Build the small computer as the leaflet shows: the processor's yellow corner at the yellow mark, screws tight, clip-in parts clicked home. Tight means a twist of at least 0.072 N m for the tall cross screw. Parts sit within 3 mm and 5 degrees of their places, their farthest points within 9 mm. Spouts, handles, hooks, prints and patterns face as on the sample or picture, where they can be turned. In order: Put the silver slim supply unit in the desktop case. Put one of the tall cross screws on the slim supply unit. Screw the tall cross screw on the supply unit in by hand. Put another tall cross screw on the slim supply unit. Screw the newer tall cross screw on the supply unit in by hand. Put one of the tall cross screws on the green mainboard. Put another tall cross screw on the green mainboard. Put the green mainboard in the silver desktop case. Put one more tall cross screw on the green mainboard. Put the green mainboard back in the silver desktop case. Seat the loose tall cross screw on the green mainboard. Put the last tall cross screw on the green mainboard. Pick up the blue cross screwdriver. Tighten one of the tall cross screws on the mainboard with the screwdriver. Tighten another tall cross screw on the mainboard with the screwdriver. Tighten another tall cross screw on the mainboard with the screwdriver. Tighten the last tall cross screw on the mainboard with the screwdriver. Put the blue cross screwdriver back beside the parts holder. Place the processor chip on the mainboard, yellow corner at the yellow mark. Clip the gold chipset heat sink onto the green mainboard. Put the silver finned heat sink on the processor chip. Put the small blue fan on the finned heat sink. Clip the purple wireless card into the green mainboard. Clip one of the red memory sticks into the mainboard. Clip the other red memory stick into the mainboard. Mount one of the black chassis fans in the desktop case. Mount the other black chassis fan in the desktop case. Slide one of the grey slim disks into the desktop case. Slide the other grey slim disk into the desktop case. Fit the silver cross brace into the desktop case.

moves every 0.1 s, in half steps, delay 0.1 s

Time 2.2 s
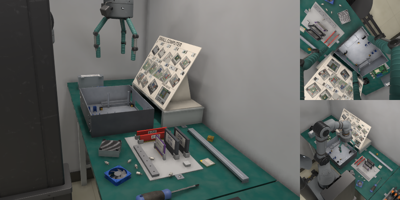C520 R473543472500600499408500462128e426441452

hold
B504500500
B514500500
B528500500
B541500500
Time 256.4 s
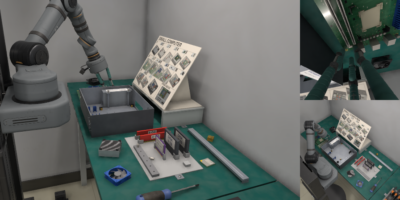C520 R449611570536593510433519571031e410498527

R500506500
R500506500
R500506500
R500506500
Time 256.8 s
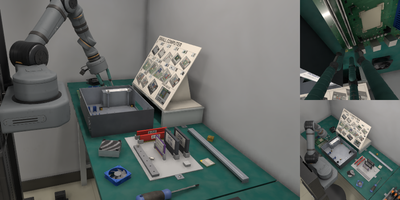C520 R449612570536593510433519571031e410498528

R500504500
R500500500500500500497
hold
hold
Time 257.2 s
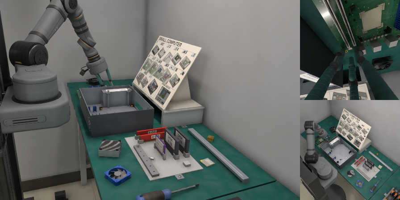C520 R449613570536593510433519571030e410499528

hold
hold
hold
R497500499500506500500
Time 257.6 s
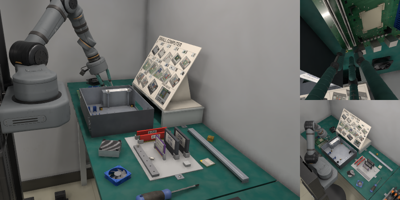C520 R449613570536593510433519571028e410499528

R497500499500512500492
R497500499500512500500
R498500501500508500500
R498500501500504500500
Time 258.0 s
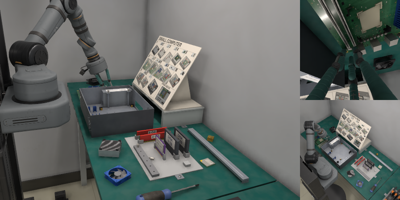C520 R448613570537593507437519576022e409499529

hold
hold
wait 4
R501500497
hold
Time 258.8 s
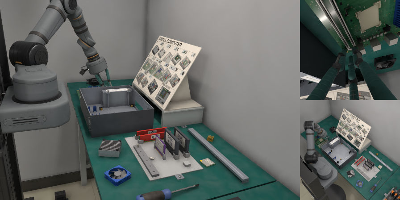C520 R448613570537593507439519577021e409499529

R499500498
hold
hold
R500496500
R503492501
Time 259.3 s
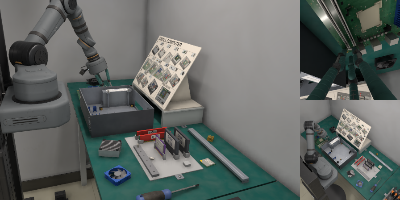C520 R448613570537593507439519577021e409499529

R503486501
R504482500
R506478498
R508476499
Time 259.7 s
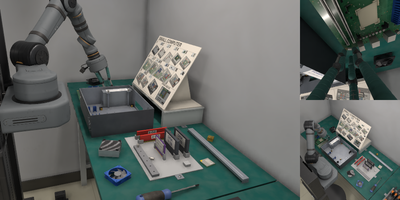C520 R449609570537593507439519577021e409498528

R508474499500502500500
R506478500
R503486501
hold
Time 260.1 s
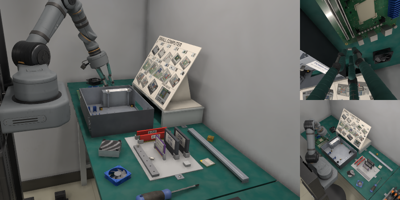C520 R450604569537593507439519577021e409495526

hold
hold
R515500509
R528500521
R536502526
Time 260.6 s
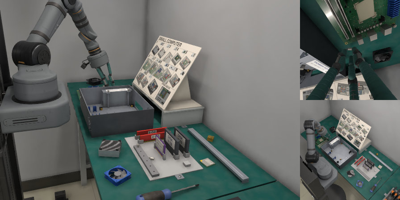C520 R451604570537593507439519577021e410495526

R535504527
R527510530
R522518532
R518524534
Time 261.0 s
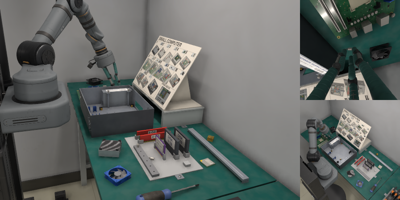C520 R458605576537593506439519577021e416498530

R514526535
R509526529
R507528519
R504526509
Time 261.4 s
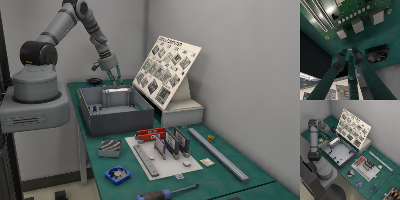C520 R461611583537593506439519577021e419505536

R501524502
R498514501
hold
R500500500
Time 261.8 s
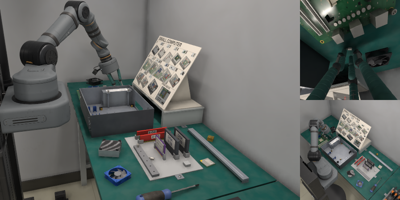C520 R462615584537593506439519577021e420508538

hold
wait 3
R500502500
R500504500
R500506500
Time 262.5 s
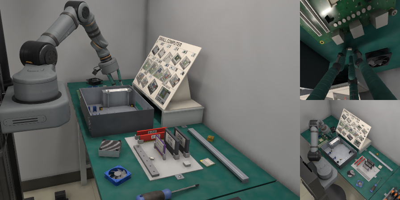C520 R462616584537593506439519577021e420508538

R499506498
R500500500
hold
hold
